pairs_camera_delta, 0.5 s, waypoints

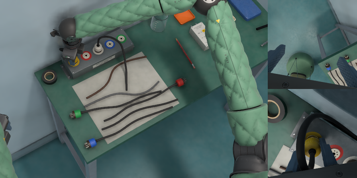R -247 -124 1552, -9 44 89, 21 -87 45, 30. L -396 168 1115, -9 44 89, 22 -87 45, 110. Camera 1424, 9 -44 -89

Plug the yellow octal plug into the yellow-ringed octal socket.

R: position x=+0 y=+1 z=+3 rotation rx=-0.5 ry=+0.4 rz=+0.5 grip=-30 | L: position x=-1 y=-1 z=+1 rotation rx=-0.1 ry=+0.0 rz=+0.0
